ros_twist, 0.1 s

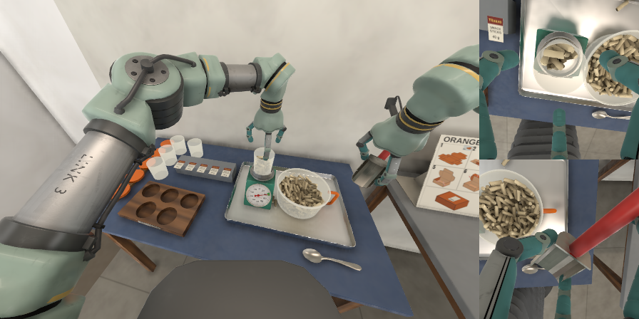R 449 -365 1084, 37 -16 -92, -65 -75 -13, 88, tips 0 -11 147, 67 41 145, -54 42 145. L 579 -93 1039, 17 -1 -98, 44 -89 9, 96, tips 0 56 147, 49 -28 147, -49 -28 147. Base. Head 0 40. Camera 110 -3 1368, 76 0 -65, 0 -100 0

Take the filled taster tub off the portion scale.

right_twist: {linear: {x: 0.075, y: 0.076, z: -0.035}, angular: {x: -0.06, y: -0.08, z: 1.10}}
right_gripper: {position: 0.074}
right_thumb: {thumb_x: 0.000, thumb_y: 0.000, thumb_z: 0.000}
right_index: {index_x: 0.000, index_y: 0.000, index_z: 0.000}
right_middle: {middle_x: 0.000, middle_y: 0.000, middle_z: 0.000}
left_twist: {linear: {x: 0.000, y: 0.000, z: 0.000}, angular: {x: 0.00, y: 0.00, z: 0.00}}
left_gripper: {position: 0.097}
left_thumb: {thumb_x: 0.000, thumb_y: 0.000, thumb_z: 0.000}
left_index: {index_x: 0.000, index_y: 0.000, index_z: 0.000}
left_middle: {middle_x: 0.000, middle_y: 0.000, middle_z: 0.000}
cmd_vel: {linear: {x: 0.000, y: 0.000}, angular: {z: 0.00}}
head: {pan: 0.00, tilt: 0.00}
